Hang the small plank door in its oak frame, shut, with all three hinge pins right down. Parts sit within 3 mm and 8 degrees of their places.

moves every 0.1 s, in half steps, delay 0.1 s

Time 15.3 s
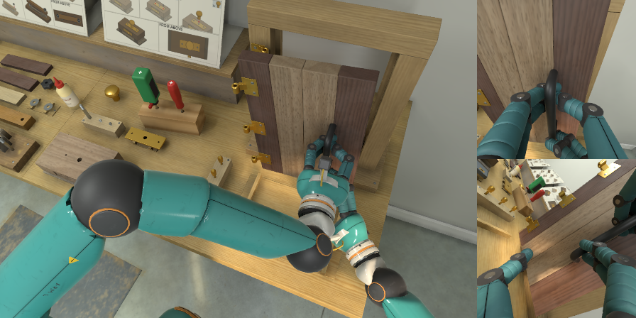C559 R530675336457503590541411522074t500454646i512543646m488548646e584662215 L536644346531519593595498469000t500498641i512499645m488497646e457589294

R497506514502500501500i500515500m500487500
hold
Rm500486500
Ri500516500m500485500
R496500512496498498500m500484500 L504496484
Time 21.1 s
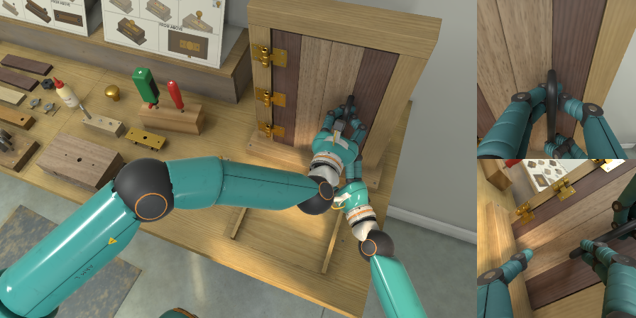C559 R541685362471498596544411511075t500454646i512544646m488548647e571686233 L549654371544515588589502455000t500498641i512501644m488499645e460608307

Ri500533495
L501514498t500484489i500515492m500516491
Rm500460491 L496514498t500494497i500505498m500506498
L490510497t500501500i500499500m500499500
L487500498t500502500i500498500m500498500
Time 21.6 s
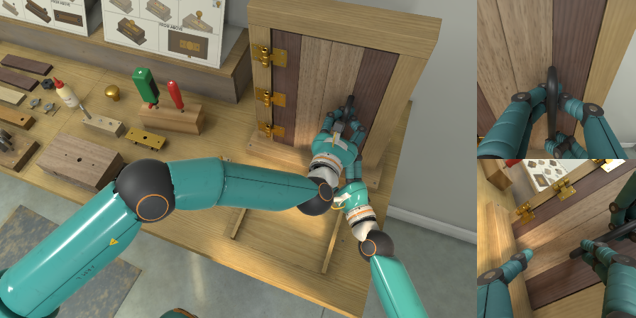C559 R541685362471498596543411511075t500454646i512544646m488548647e572686233 L549655370544516588589502455000t500499642i512500645m488498646e460608307

L487500498i500498500
L489500499t500511501i500488501m500489500
Rm500459491 Lt500521502i500481501m500482500
Lt500525502i500480502m500482501
Lt500517502
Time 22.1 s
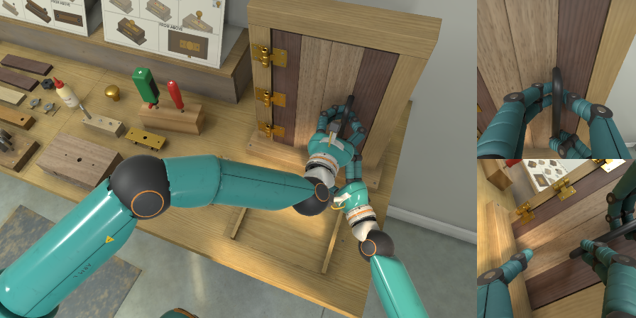C559 R541685362471498596543410511075t500454646i512544646m488548647e572686233 L547654370544516588589502455010t500515644i512488645m488487646e459606307

Lt500505501
hold
Lt500497500
Li500499500
hold
hold
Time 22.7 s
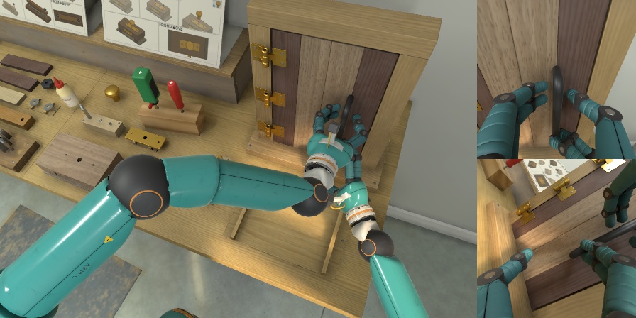C559 R541685362471498596543410511075t500454646i512544646m488548647e572685233 L547655370544516588589502455028t500523645i512478646m488479647e458606307

hold
Rm500458491
Rm500458490 L503502504
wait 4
L492500485
L484500465
